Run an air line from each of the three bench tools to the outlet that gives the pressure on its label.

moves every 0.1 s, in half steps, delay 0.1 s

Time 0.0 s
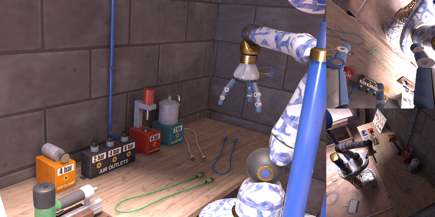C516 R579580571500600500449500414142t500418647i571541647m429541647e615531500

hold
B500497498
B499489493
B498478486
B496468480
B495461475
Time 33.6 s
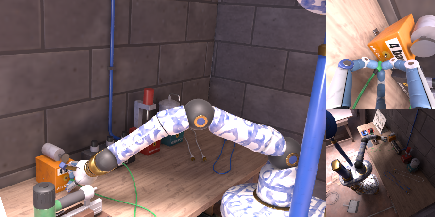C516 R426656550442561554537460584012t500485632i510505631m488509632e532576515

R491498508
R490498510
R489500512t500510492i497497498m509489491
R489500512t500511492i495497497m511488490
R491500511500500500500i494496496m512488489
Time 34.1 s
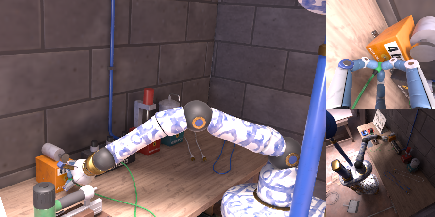C516 R424656551442561554537461584012t500484632i509505631m486507632e531578517

Rm512489490
R495500509i495497498
Rm513490490
hold
hold
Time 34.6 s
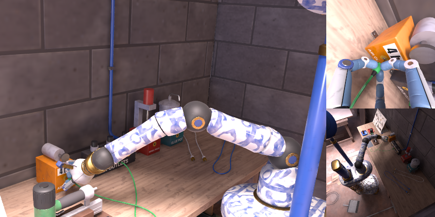C516 R423656552442561554537460584011t500484632i508504629m486507632e530579518

hold
R502500501t500511492i496497498m512491490
R505500496502500501500t500505496i498499499m506496496
R505504496508496509500t500499500i499500500m500499500
R505506496515490518500i501501500m499500500
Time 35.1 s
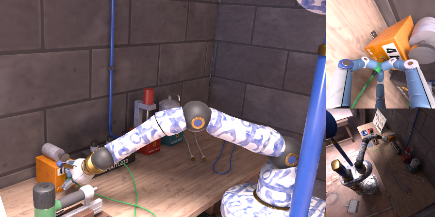C516 R423656552441559554537460584011t500484632i509503630m486507632e531579515

R503506499519488520500t500498500m498500500e511526416
R503506502519488523500t500498500i503502500m497501500
R503504502518488524500t500497500e513558410
R503502499518488524500
R502500501518488524500
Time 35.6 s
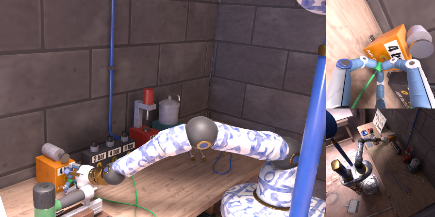C516 R424657552427540555536455581017t500481632i511505630m484508632e533586497

R501500498517488523500i501500500
R499500497510492515500t500501500i504502501m501500500
Ri504503502
Ri504503502
Rt500503500i499501502m502499500
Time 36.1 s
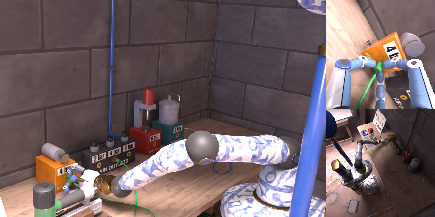C516 R424657552418523553537451579020t500480632i514507631m484509632e534594492

Rt500505500i497499501m504498500
Rt500505500m504498500
R502500501t500499500i496498500m502500500
Ri496498500m500501500
Ri496498500
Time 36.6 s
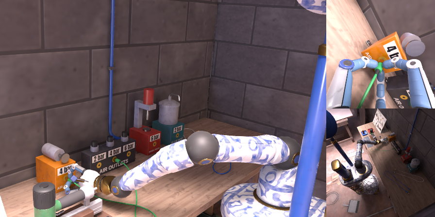C516 R424657552418523553537451579015t500484633i512507632m486508633e534594492

Ri496497500
Ri496497500
Rt500505498i495497496m506496496
Rt500511493i487493488m514491489
Rt500516489i481489480m520488482
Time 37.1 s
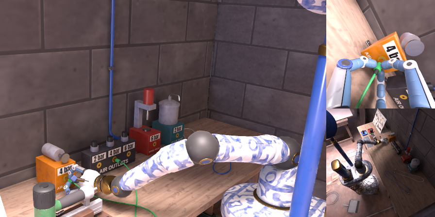C516 R424657552418523553537451579013t500482632i508505633m486508633e534594492

Rt500518487i477487475m523486478
R498502499t500519485i476486473m526485474
R495502504t500521483i475485472m528484470
R491502508t500522481i475485472m530484466
R486500513i475485473
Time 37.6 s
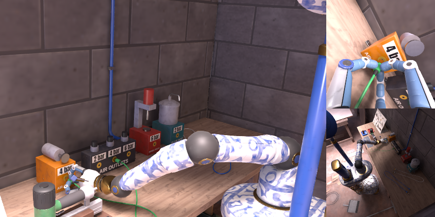C516 R424657552418523553537451579010t500485632i506504629m486507633e534594492

R482502515i476486475
R478502518i476486474m531484467
R472502521
R471502522i477487478
R470504524i478487480m532484468
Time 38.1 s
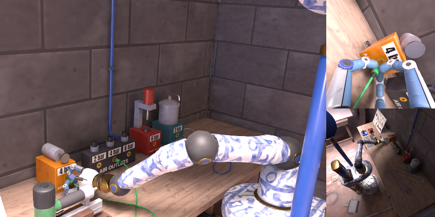C516 R422656553418524553537451579009t500485632i504502625m484507632e533594494

R472504525i479488482m532485470
hold
hold
R470502524
R466502527
R464500530
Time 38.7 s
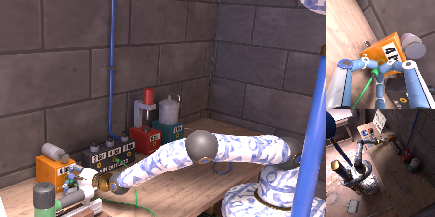C516 R422656553418525552536451580009t500485631i504502623m483507630e533594494

R461500531
R460500533t500522483i479488485m532485472
R459498534e486532520
R493508505498500499500e500500500
hold
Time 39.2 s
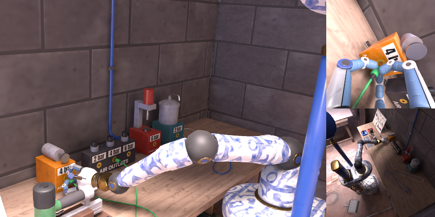C516 R421656553419525552536451580010t500484630i503502622m482506629e532595495

hold
Rt500522481i479488483m532485470
hold
Rt500522483i480488484m531485472
Rt500511492i489494493m518492489
R488510509502500501500t500499500i499499500m501499500
